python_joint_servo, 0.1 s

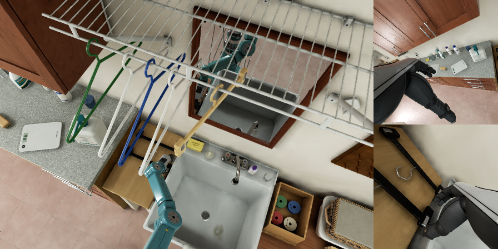R joints 37 35 -36 55 10 -60 60, 531 -488 847, -10 -10 -99, 71 -70 0, 69, tips 15 5 124, 21 88 125, 4 89 125. L joints 165 21 -103 41 112 -115 21, 350 241 1658, 0 0 -100, -100 0 0, 96, tips 15 12 123, 21 -106 124, 4 -106 125. Torso joints 429. Camera 63 -412 2272, 43 -17 -89, -34 -94 2
right.servo_j([0.641, 0.619, -0.629, 0.963, 0.183, -1.040, 1.051])
right.gripper.move(0.069)
right.move_thumb(0.015, 0.005, 0.124)
right.move_index(0.021, 0.088, 0.125)
right.move_middle(0.004, 0.089, 0.125)
left.servo_j([2.886, 0.361, -1.794, 0.711, 1.958, -2.009, 0.372])
left.gripper.move(0.096)
left.move_thumb(0.015, 0.012, 0.123)
left.move_index(0.021, -0.106, 0.124)
left.move_middle(0.004, -0.106, 0.125)
torso.move(0.429)

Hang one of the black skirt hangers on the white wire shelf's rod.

right.servo_j([0.643, 0.611, -0.633, 0.938, 0.179, -1.021, 1.053])
right.move_thumb(0.015, 0.004, 0.124)
right.move_index(0.021, 0.089, 0.125)
left.servo_j([2.886, 0.363, -1.793, 0.715, 1.958, -2.008, 0.375])
